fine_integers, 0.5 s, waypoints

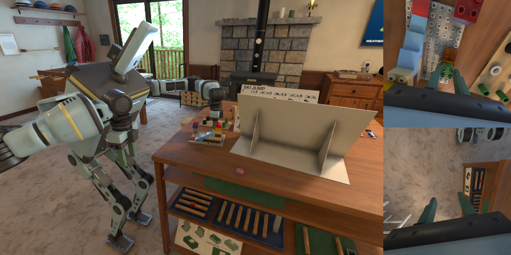R 400 -285 150, 0 1 -100, -18 98 1, 50. L 544 271 48, 0 0 -100, -18 98 0, 30. Base. Camera 839 -711 540, -37 82 -43, 91 41 0
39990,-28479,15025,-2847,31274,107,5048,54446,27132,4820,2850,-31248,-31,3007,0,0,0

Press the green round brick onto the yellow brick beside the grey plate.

40070,-28476,15047,-2875,31218,191,5048,54452,27127,3922,2669,-31168,-99,0,-7,-5,-3
